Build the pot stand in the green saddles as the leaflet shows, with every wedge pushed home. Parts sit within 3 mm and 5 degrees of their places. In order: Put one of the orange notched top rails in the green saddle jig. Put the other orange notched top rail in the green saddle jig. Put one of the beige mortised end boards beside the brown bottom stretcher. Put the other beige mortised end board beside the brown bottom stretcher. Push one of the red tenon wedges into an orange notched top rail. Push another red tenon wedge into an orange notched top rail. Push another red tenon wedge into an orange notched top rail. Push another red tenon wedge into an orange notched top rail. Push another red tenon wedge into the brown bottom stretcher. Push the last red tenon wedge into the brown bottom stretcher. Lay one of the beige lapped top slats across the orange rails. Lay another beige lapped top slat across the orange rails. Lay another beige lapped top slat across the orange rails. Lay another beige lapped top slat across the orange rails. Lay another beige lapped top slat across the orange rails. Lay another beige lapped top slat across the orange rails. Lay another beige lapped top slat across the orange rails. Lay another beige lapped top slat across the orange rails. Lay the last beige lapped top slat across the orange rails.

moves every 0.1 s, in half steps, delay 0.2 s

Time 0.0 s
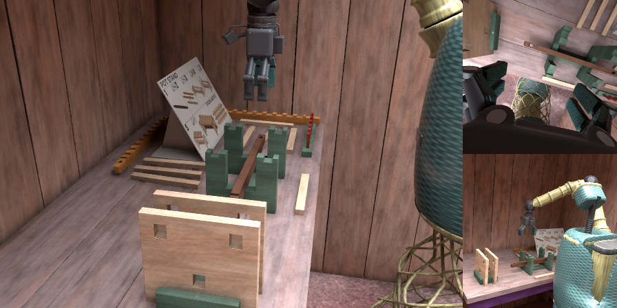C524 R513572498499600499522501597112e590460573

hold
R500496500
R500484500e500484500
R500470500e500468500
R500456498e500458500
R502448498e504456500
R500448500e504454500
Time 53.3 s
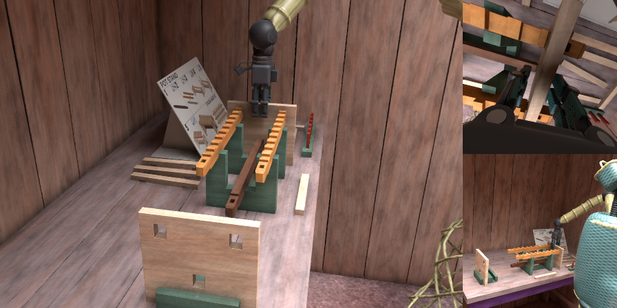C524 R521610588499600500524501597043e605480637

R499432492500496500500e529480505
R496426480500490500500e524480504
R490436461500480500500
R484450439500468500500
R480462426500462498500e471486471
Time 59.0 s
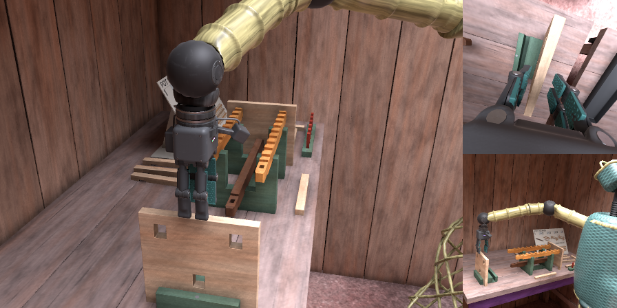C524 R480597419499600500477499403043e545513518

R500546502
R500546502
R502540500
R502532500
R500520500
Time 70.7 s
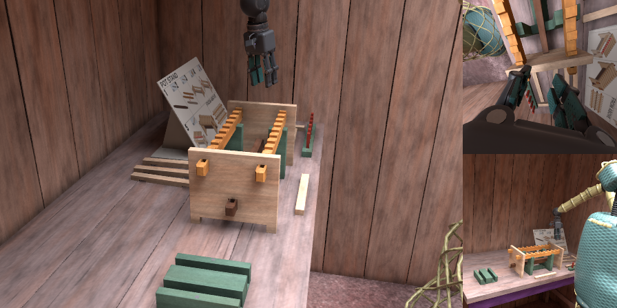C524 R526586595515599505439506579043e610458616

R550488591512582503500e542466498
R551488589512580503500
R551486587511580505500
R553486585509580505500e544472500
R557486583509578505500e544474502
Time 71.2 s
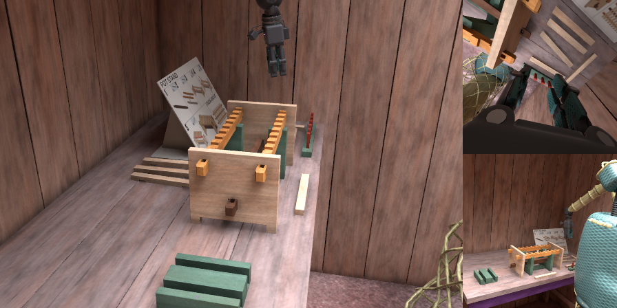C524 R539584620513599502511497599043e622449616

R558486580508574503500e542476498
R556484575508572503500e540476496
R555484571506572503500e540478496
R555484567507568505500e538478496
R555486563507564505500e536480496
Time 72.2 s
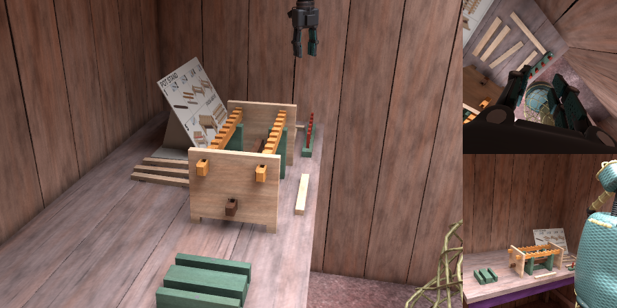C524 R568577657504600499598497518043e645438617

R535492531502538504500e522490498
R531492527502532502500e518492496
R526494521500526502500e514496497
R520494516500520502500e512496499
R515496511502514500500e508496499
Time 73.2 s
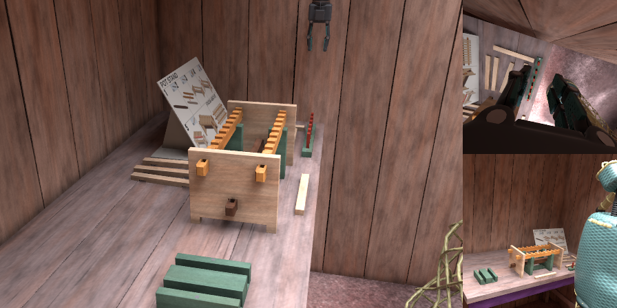C524 R579575667499600499597500476043e652436616

hold
hold
hold
R502498496
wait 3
R500524500500500500487
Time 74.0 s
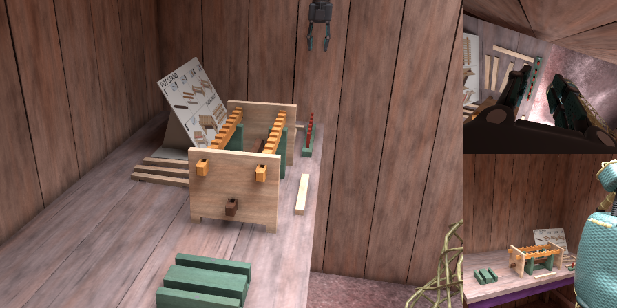C524 R579574667500600499597500476043e652435616

R500552500
R500580500
R500594500e459542536
R500602498e458550540
R502602498e456552539
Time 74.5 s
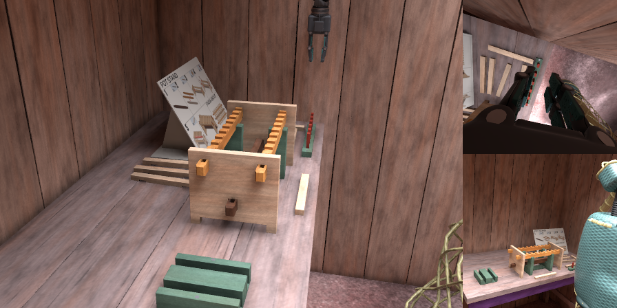C524 R579587667500600499597500476030e647440619

R502602498e454556537
R500600498e453558535
R500600498e453562535
R502596500e457562533
R502578500e464552526
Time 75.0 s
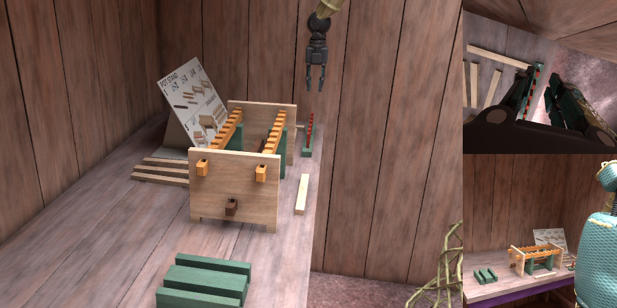C524 R579618667500600499597500476030e631458632

R500556500e476538519
R500526498
R502506496
hold
hold
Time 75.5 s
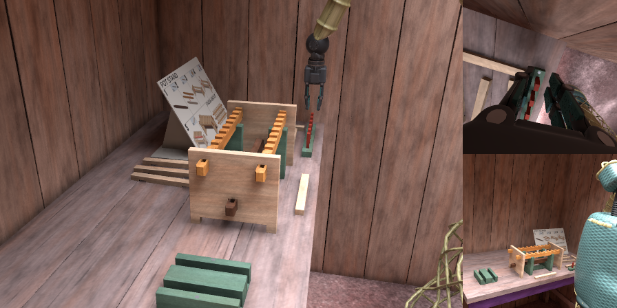C524 R579631667500600499597500476030e626467636

R498516498
R496532496502500500500
R498538496
R500532498
R502518498
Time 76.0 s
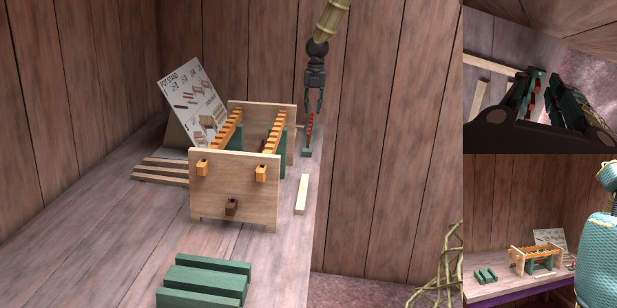C524 R579635667500600500597500476030e623469636

hold
hold
hold
hold
R500500500500500500470
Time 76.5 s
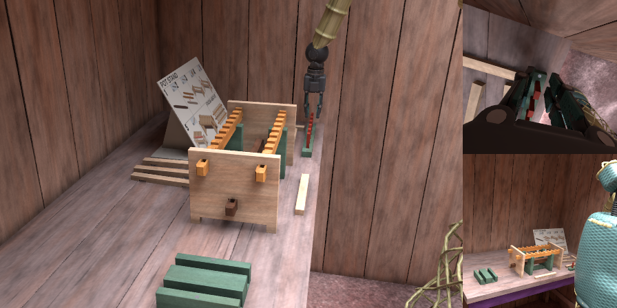C524 R579639666500600500597500476030e621472637

hold
hold
hold
R500498498
hold
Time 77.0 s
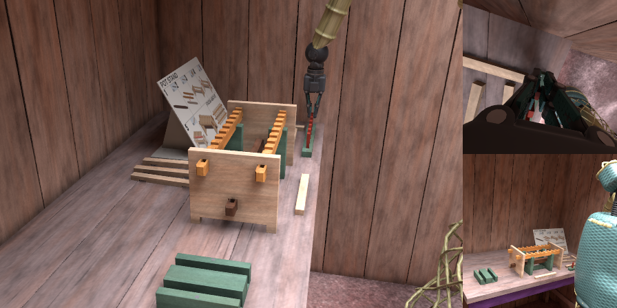C524 R579639667500600500597500476009e621472637

R500482498
R500454498
R497424490500496502500
R494400477500490502500e545428469
R486392457500480500500e544424457
R478398438500470500500e537426450
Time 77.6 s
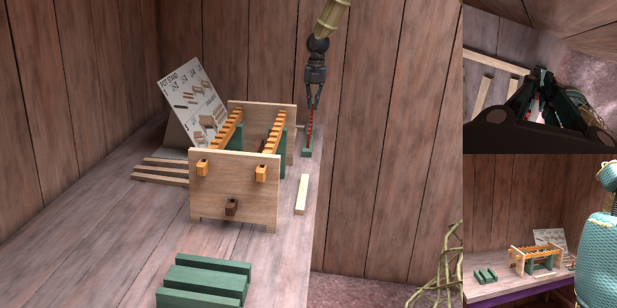C524 R578625665498600500598502480009e627461633

R472414424500464500500e527438453
R467426415500460500500e526446457
R467440411498460500500
R467450411498458502500
R467456411498458502500
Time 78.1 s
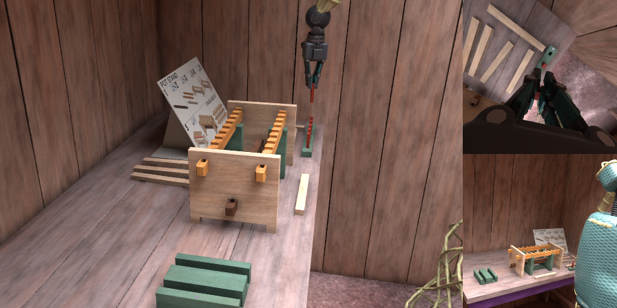C524 R571602644497600500599503513009e635445620

R467462411498458502500
R467466409498458502500e511486487
R467470411496458502500
R467474413496458502500
R467476413496458502500
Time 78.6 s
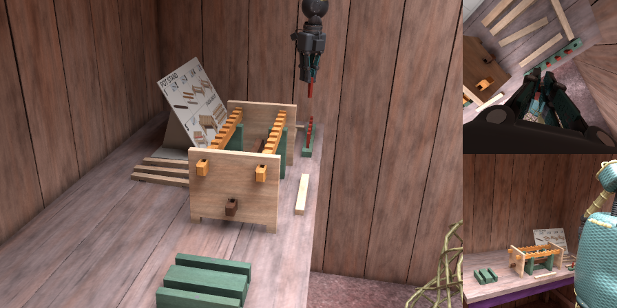C524 R562592620496600498586505550009e637439613

R467478409498458502500
R467478409498458502500e492502497
R467478411496458500500
R467478413496458500500
R467478415496458502500
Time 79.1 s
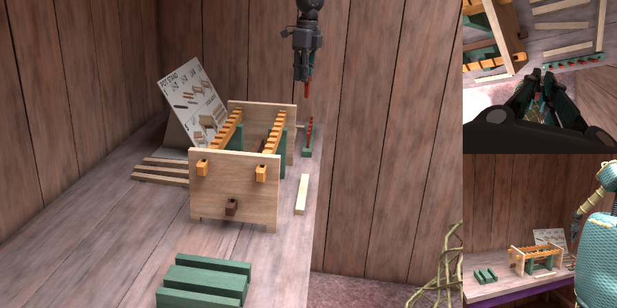C524 R553585596496600495560506580009e635438610

R465478409496458502500e480512504
R467478411496460500500
R467478413496458500500
R467478413494458501500
R469478411496458500500
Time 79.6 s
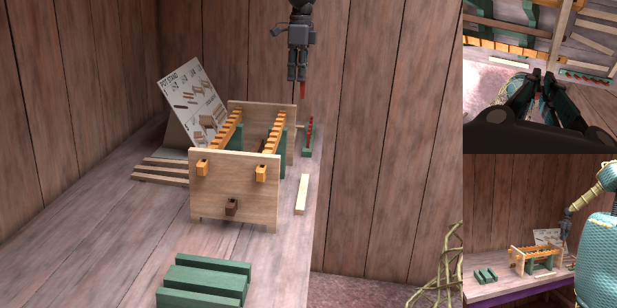C524 R545579572498600492525509596009e628440608

R469478411496458500500e461518496
R467478411496458500500e459522496
R467478413496460500500e457522490
R469480413496458498500
R467478411496458498500
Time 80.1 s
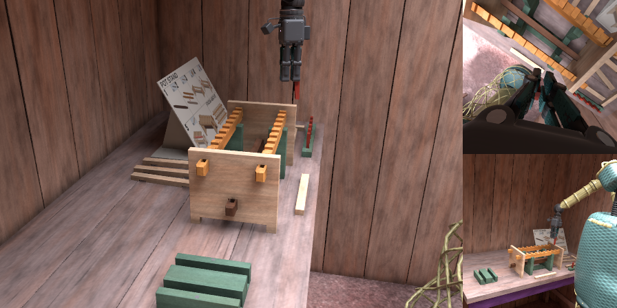C524 R536573548502599489486511598009e617444605

R467480411496458500500
R467480409496458500500
R469482411496460498500e447528471
R469484411496460498500
R467488413496458498500
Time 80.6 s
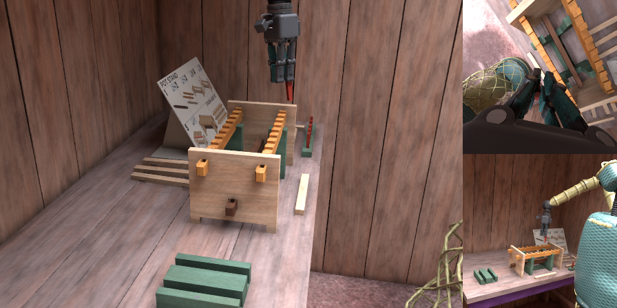C524 R528568527507599488452513587009e606448598

R467490411496458498500
R469496411498458498500e441534452
R469504411498458498500e440538448
R467512413498458498500e440542444
R469526413498458498500e439548438
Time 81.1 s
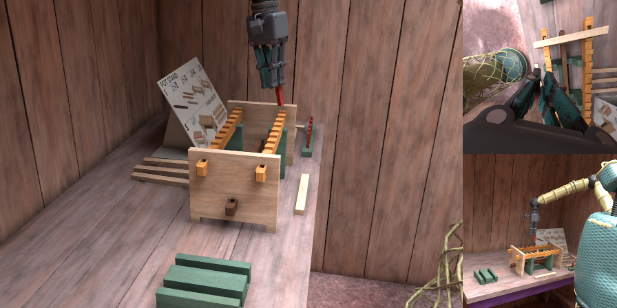C524 R519566501514599491421517558009e587459583

R469542411498458498500e437554432
R472564420498464500500e439562436
R478588438498472500500
R486592461498480500500
R494578481
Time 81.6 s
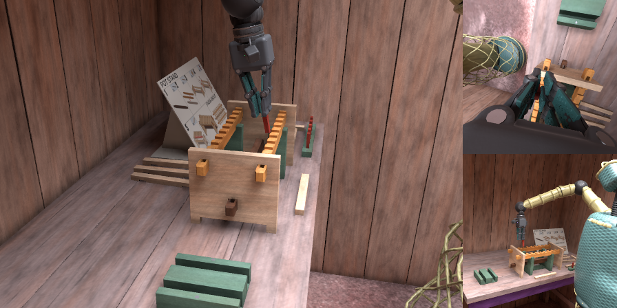C524 R511580479518598495406519527009e571474566

R499550494498498502500
R500520500
hold
hold
hold
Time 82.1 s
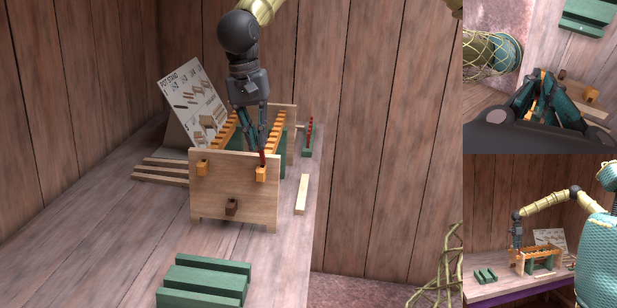C524 R510591476518598495404519523009e567481562

hold
R500500502
hold
R500502502
hold
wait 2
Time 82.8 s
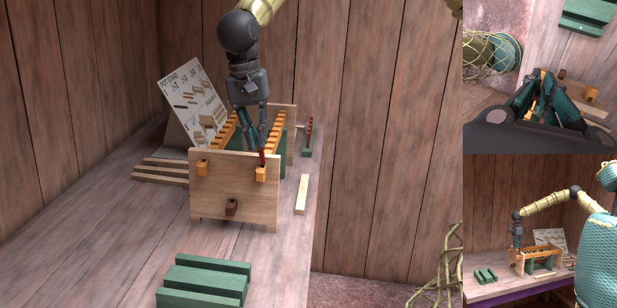C524 R510591477518598495404519523009e567481562

R500502502
R501506506
R501508506
R500508504
R500510502
R500508502
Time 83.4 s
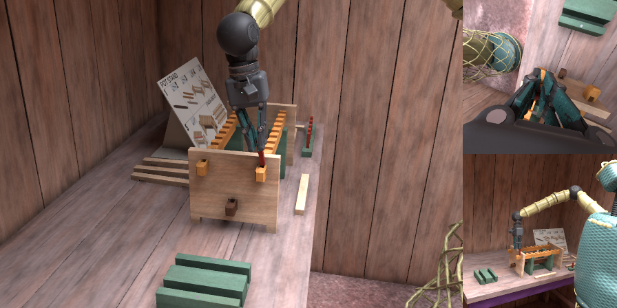C524 R510593478518598495404519523009e567481563

R498506500
R496504500
R496504500
R500504500501500508500
R506504499504500516500e512476499
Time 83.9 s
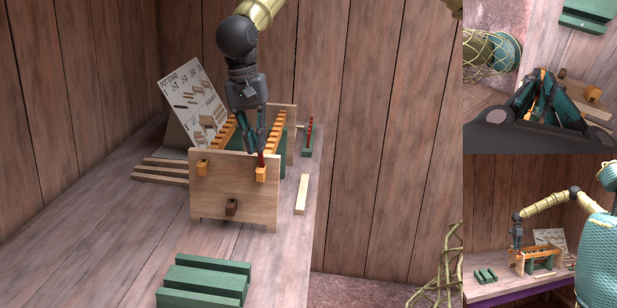C524 R510594478519598495405519523009e566482563

R510504499504500520500
R510506499504500518500
R510508499503500514500
R510510497503500514500
R508514499503500512500
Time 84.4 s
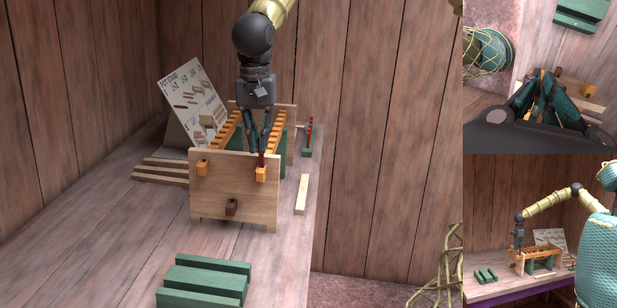C524 R511594478506600498403506523009e569476562

R506518499
R502522500498500502500
R498502500498500500500
hold
hold
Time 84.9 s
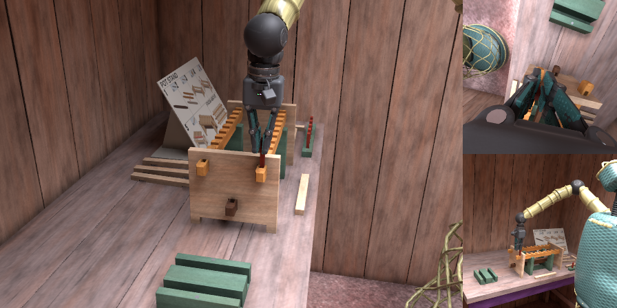C524 R513593477499600500403499524009e572470558

hold
hold
R500498500
R502498500
hold
R502500500502500500500
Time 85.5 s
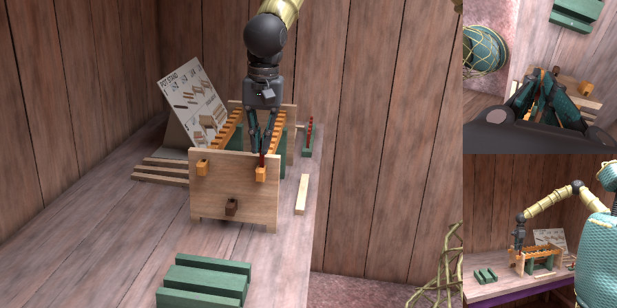C524 R512594478499600499403499524009e572470559

R502502500
R502506500
R500510500
R500512500
R500512500498500500500
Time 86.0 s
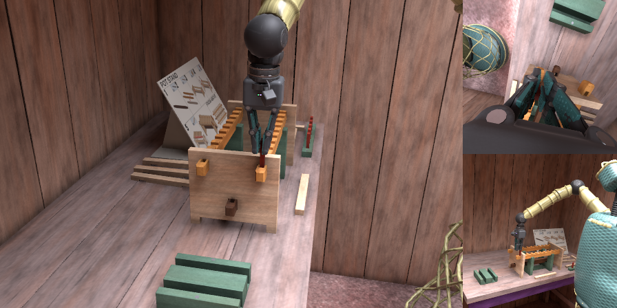C524 R513594477499600500403499524009e572470558

R502512500
R502510500498500500500
R500510500
R500510500
R500512500498500500500
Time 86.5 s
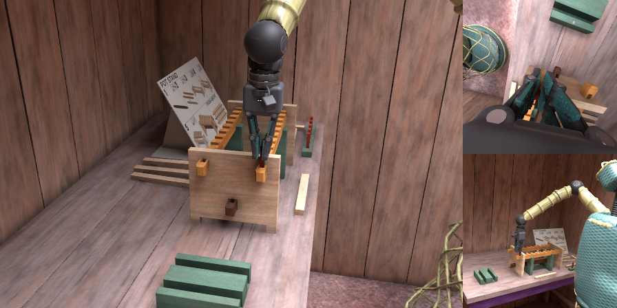C524 R513598478498600499403499524009e571472558

R502512500
R502510502
R502510500
R500512500502502500500
R500512500
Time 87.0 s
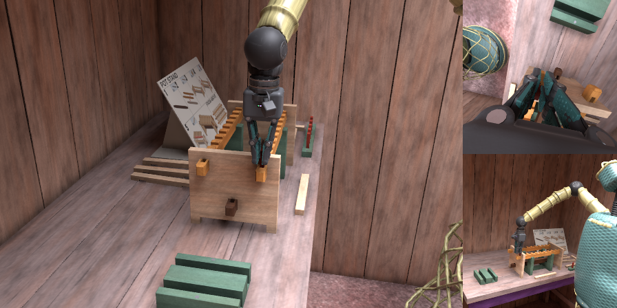C524 R513601478498600498403499523009e570473558

R502512500502500498500
R502512500
R502512500502500500500
R502510500
hold
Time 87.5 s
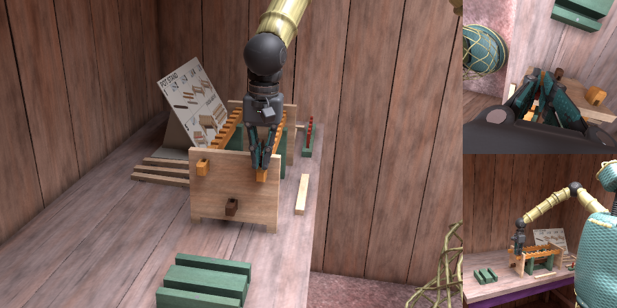C524 R513604478499600499403500524009e569475557

hold
hold
R502506500e494510505
Re494510505
hold
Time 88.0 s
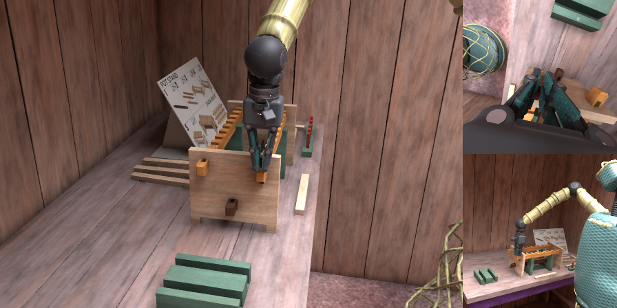C524 R513605478499600499403499524009e569475556

hold
hold
R500500500500500500500
hold
hold
hold
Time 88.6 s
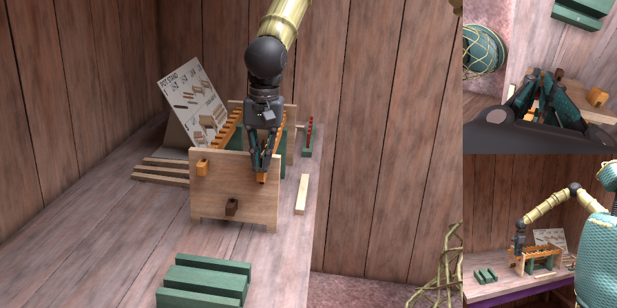C524 R513605478499600499403499524009e569476557

R500500500500500500521
hold
hold
hold
R500498498
R500482496
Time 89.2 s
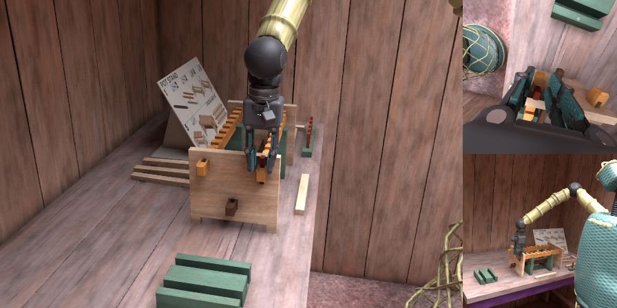C524 R513605478499600499403499524030e569476557

R500458496
R505438508500506500500
R513430525500514500500e531456529
R517436549500524500500e540450540
R525452568500534498500e545450544
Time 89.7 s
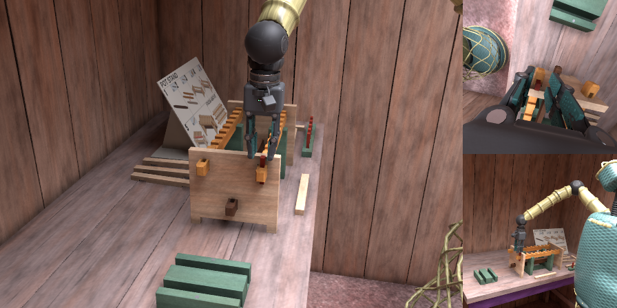C524 R513595479498600499404499527030e572471558

R528466578500540498500e547452545
R528476580502540500500e545458544
R530486579502540500500
R528492580502540498500
R528496582502542498500
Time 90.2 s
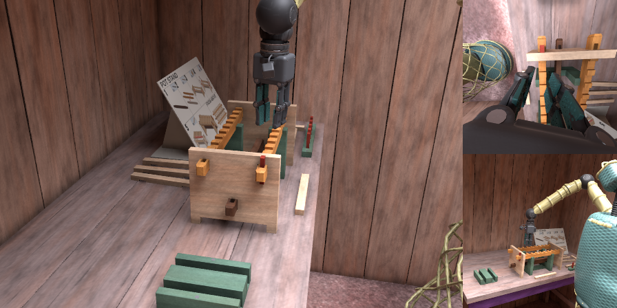C524 R521585500498600499420499560030e586456572

R530498581500542500500
R530500581500540500500e540474536
R530502579502540498500e536478535
R528504580502540498500e537478526
R528506578502540500500e537478524
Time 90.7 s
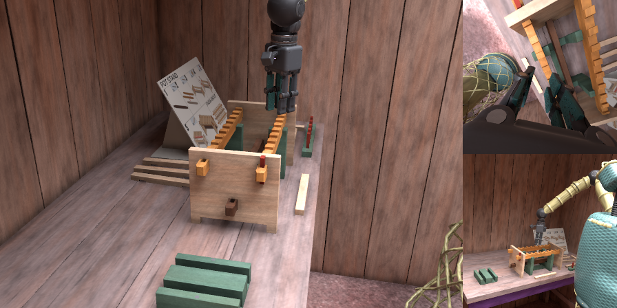C524 R529584522499600500448500586030e597448581

R530506577502540500500e536480522
R530508581500540500500e536480520
R528508580500540498500e534482519
R528508580502540498500e530484519
R530510579502540500500e530484519
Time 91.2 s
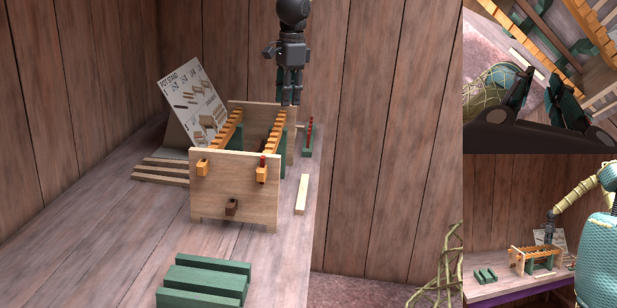C524 R537587544499600499484500599030e607443588

R530512577502540500500e528486515
R530512579502540500500
R528512580500540500500
R528512580500540500500
R530514579502540500500
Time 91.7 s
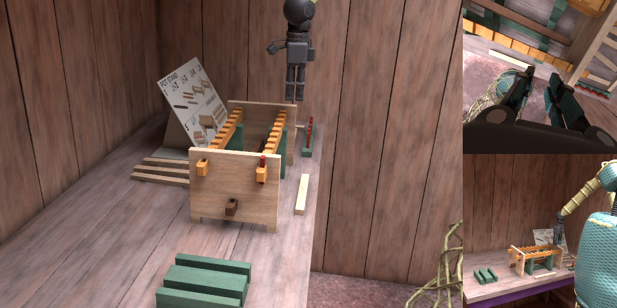C524 R544590563499600500518500598030e613440593

R530514579502542500500e520496516
R528514580502542498500
R528516580502540498500
R528516580502540500500
R530516577502540500500
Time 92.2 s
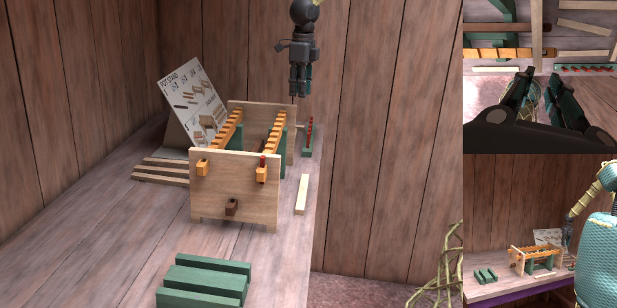C524 R551594585500600500554500584030e620439598

R530518577500540500500e514506523
R530520579500540500500e513508527
R530522581502540500500e508508523
R528522580502540500500
R528522576502540500500
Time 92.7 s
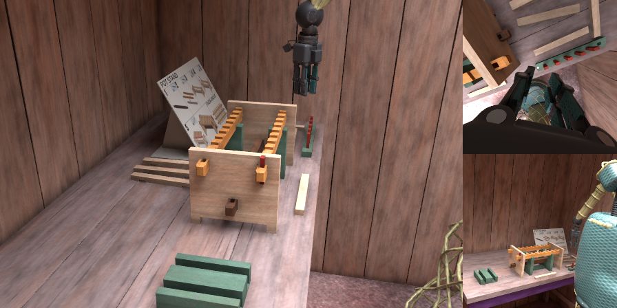C524 R560600609500600499583501555030e624440606

R530524577502540500500
R530528579502542500500
R528532580500540500500
R528534580500540500500e502528536
R530540579502540500500e498532538
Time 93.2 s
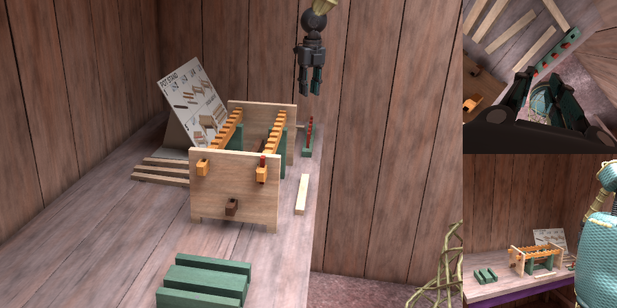C524 R568607631500600499598501520030e625445613

R530546579502540500500
R528558576502540500500
R527572572502536500500
R519572552502526500500
R511562527502514502500
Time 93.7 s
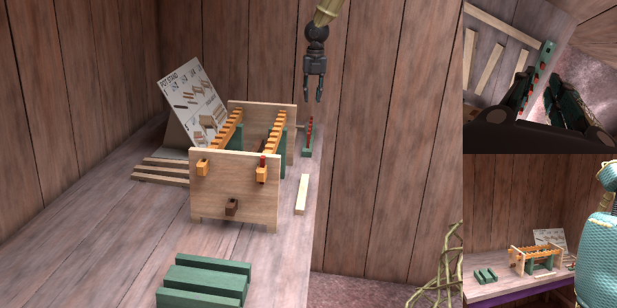C524 R575622652500600499599500483030e622457625

R505538508502506502500
hold
hold
R500498498
hold
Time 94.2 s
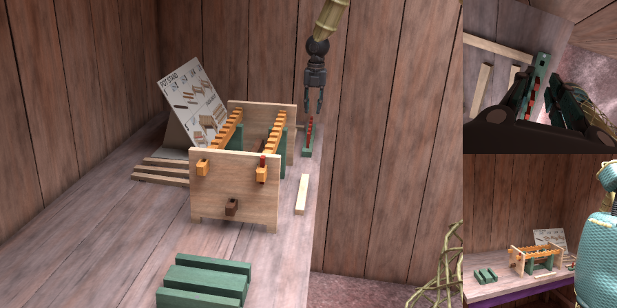C524 R577631656499600500597501476030e618464629

hold
hold
R500498496
hold
hold
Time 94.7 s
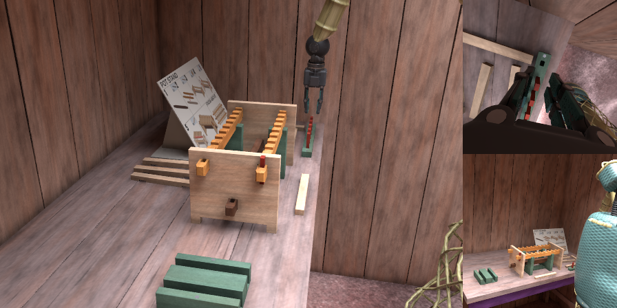C524 R577631656499600500597501476030e618464629

hold
R500516498
R498532498
R498538500
R500534500
R502520498
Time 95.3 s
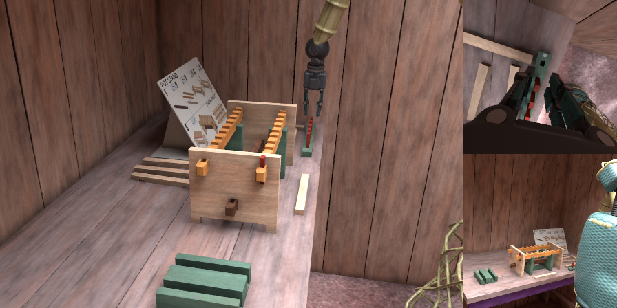C524 R576635656499600500597501476030e615468630

hold
hold
hold
hold
hold
